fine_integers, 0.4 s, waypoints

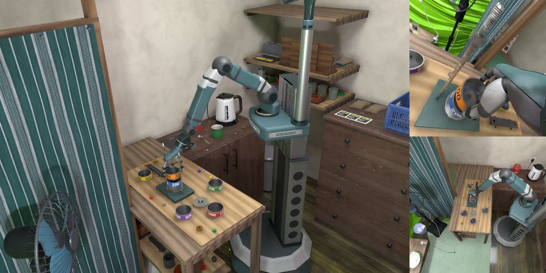R 619 179 135, -2 7 -100, 98 18 0, 49, tips 15 4 124, 15 91 126, 7 45 63. Base. Camera 659 1692 1116, -13 -88 -46, -98 17 -5
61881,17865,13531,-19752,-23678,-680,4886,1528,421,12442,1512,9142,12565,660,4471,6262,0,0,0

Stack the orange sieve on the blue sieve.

61792,17812,12537,-19759,-23677,-688,3344,1740,3565,12060,1708,6021,12346,660,4473,6252,22,0,-2
